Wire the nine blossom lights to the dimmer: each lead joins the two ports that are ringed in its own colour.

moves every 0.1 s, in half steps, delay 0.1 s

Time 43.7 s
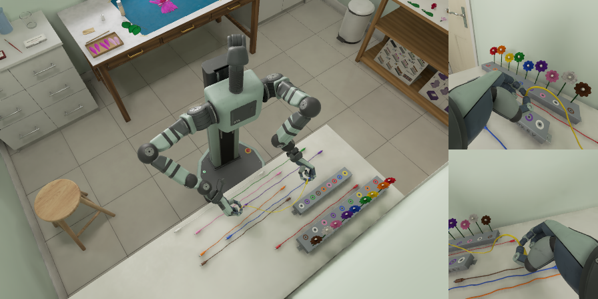C559 R510851379586549512514500401000t514530590i516544592m505537555r491535549e406800425 L590851412496549413400500504000t514470591i516455592m506463555r492464549e584775465

B498539514
B497550518
B497557520
B497559520
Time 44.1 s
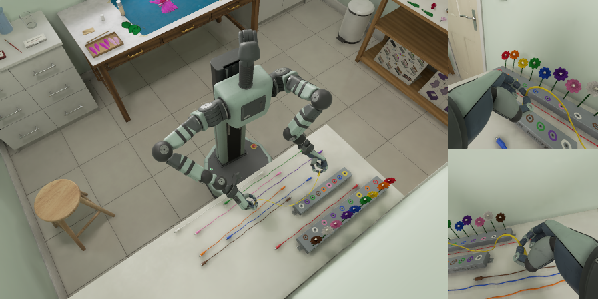C559 R533851390585550516518500402000t514530590i516544592m505537555r491535549e423799429 L611851426500549413400500499000t514470591i516455592m506463555r492464549e600775477

B497558520
B497552518
B498543516
B498532512
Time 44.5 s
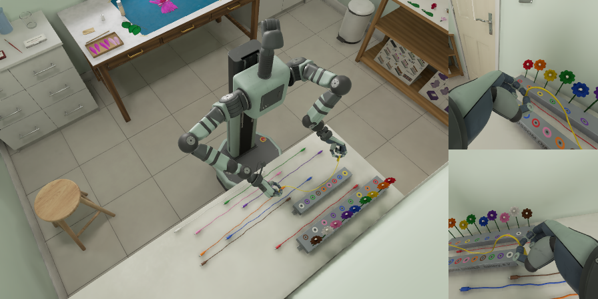C559 R561851405584549521524500403000t514530590i516544592m505537555r491535549e450800439 L637851445505549413400500494000t514470591i516455592m506463555r492464549e623775496

B499518507
hold
hold
hold
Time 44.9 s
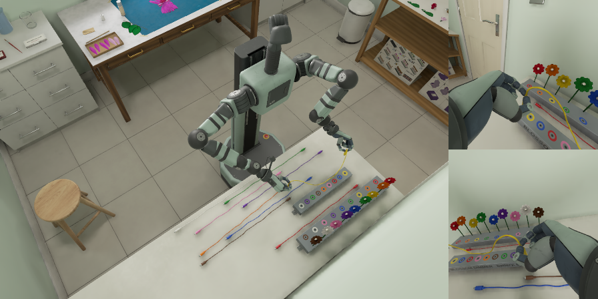C559 R569851409584549522526500403000t514530590i516544592m505537555r491535549e460800442 L644851451507549413400500492000t514470591i516455592m506463555r492464549e631775504

hold
hold
hold
hold
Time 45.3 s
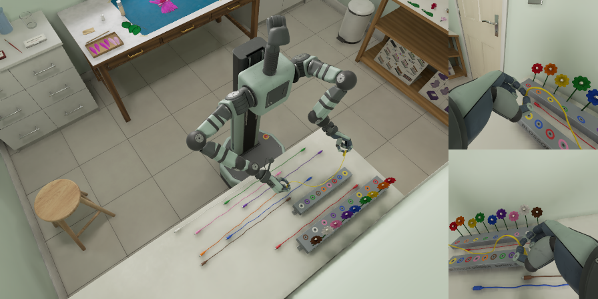C559 R568851409584549522526500403000t514530590i516544592m505537555r491535549e460800442 L643851451507549413400500492000t514470591i516455592m506463555r492464549e631775503

hold
hold
hold
hold
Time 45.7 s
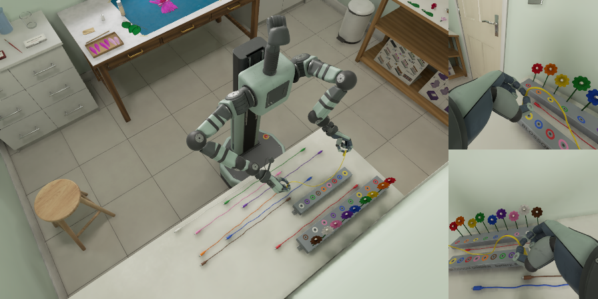C559 R568851409584549522526500403000t514530590i516544592m505537555r491535549e460800442 L643851450507549413400500492000t514470591i516455592m506463555r492464549e631775503

R510502497500496500500 L511506486e504498503
R518508491500494500500 L521512462499500503500e503496505
R526514484500492500500 L531518439500500504500e513502507
R530518480498488501500 L536520423500500504500m500500501r500501501
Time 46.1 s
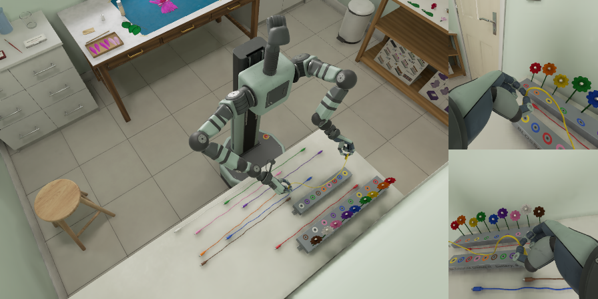C559 R571853407583549525529500404000t514530590i516544592m505537555r491535549e463798440 L646853444507549413400499492000t514470591i516455592m506463555r492464549e631774504

R536522474498486501500 L542522415498500505500t501495498i501505497
R541526470500484500500 L543524413499502507500m500500499r500500499
R544528468500482500500 L541524414t501494497i501506496m500500498
R545528470498484501500 L538526417500500504500t501493497i501507496r500499498
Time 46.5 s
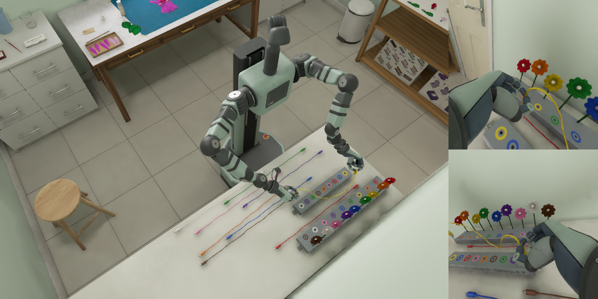C559 R579859401580549535540500408000t514530590i516544592m505537555r491535549e475797432 L655858425505549413400495492000t514470591i516455592m506463555r492465549e634780503

R543526471498484501500 L532534427500500504500t501492496m500499498
R542526472500484500500 L525540440
R538524473500486500500 L516546458r500499499
R534520478498488501500 L509546473
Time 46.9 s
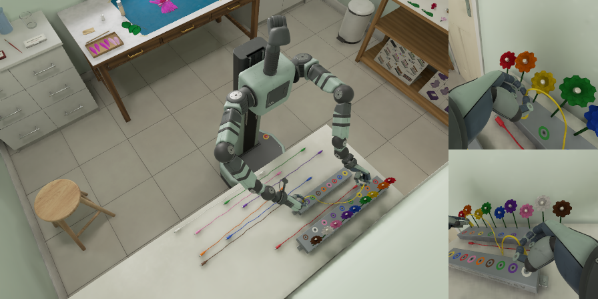C559 R589865394575550544551500414000t514530590i516544592m505537555r491535549e491801427 L662867409503549413401493492000t514469590i517455593m506462553r492464548e632792497

R526514484498490501500 L504534487t501494497
R518510491500494500500 L503522496t501497499i499504498
R510502497 Lm500501501r500501501
L499502503m500501502r500501502
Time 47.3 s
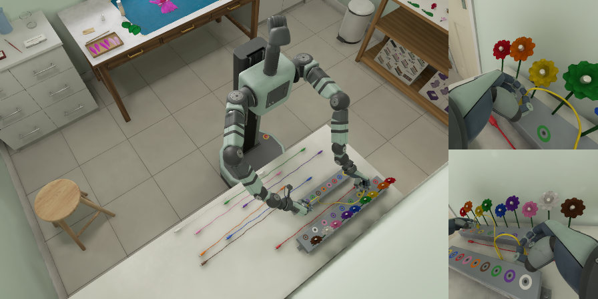C559 R594869390572550549557500418000t514530590i516544592m505537555r491535549e500806425 L663874405503549413401492492000t514469590i516455592m506462553r492463547e630802495

R499498503498500501500
Lm500500502r500501502
hold
L500502500
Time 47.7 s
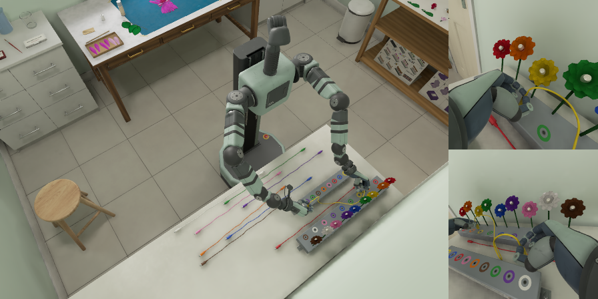C559 R594869390571550549557500418000t514530590i516544592m505537555r491535549e500806425 L663874405503549413401492492000t514469591i516455593m506463555r492465549e629802494

L501504497
L502506499
L501506502
R500498504500498500500 L500506504
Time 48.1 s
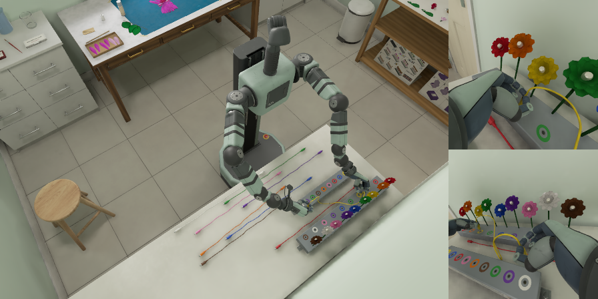C559 R594869390571550549557500418000t514530590i516544592m505537555r491535549e500806425 L663875404503549413401492492000t514469591i516455593m506463556r492465550e629804494

L500504504
L498502505
hold
L499500507
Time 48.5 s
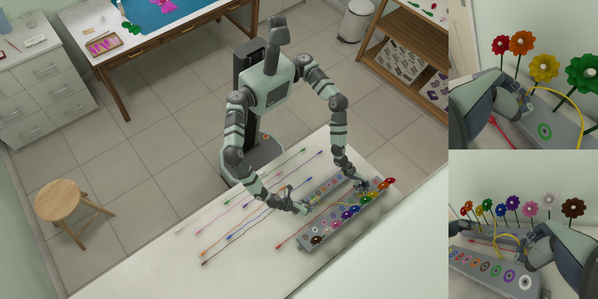C559 R594869390571550550557500418000t514530590i516544592m505537555r491535549e501806425 L663876405504549413401493492000t514469591i516455593m506463556r492465550e629805494

R501498502 L500502509
L502502508
L505502504
L502504504t501495498i501505497
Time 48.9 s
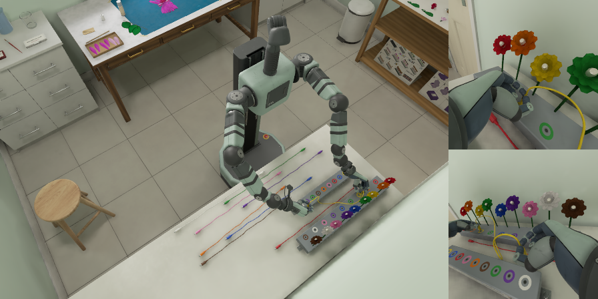C559 R594869390571550550557500418000t514530590i516544592m505537555r491535549e501806425 L663877405504549413401493492000t514469591i516455593m506463556r492465550e629805494

L496506505m500500499r500499499
L495506507t500494497i501506496m500500498r500499498
L497506508t501493497
L499506507i502507496m500499498
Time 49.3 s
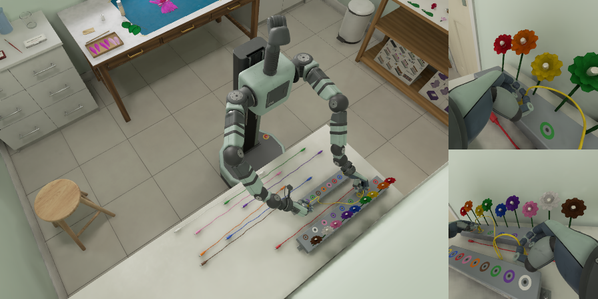C559 R594869390571550549557500418000t514530590i516544592m505537555r491535549e501806425 L663877406504549413401493492000t515469590i516455592m506463554r492464548e629805494

Lr500500499
hold
Li499507496
hold
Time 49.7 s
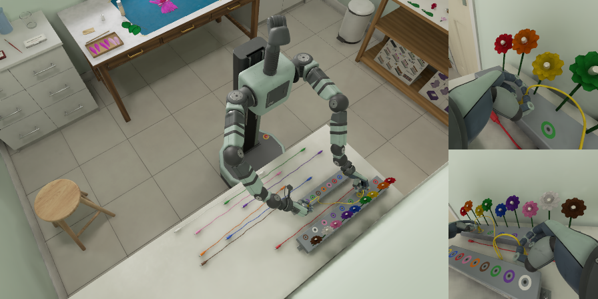C559 R594869390571550549557500418000t514530590i516544592m505537555r491535549e501807425 L663877406504549413401493492000t516469590i519456592m506462553r492464547e629805494

hold
L498504501
L498514501
L496524502
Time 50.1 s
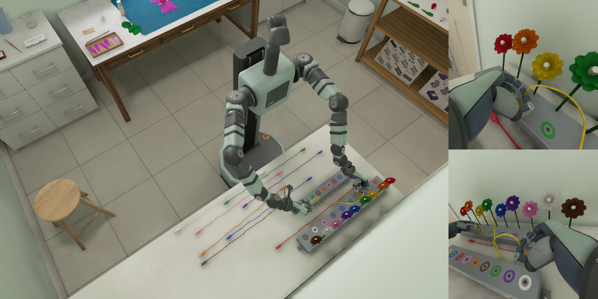C559 R594869390571550549557500418000t514530590i516544592m505537555r491535549e501806425 L663877406504549413401493492000t516469590i517456592m506462553r492464547e629805494

L494532505
L491540509
L489548510
L488548511
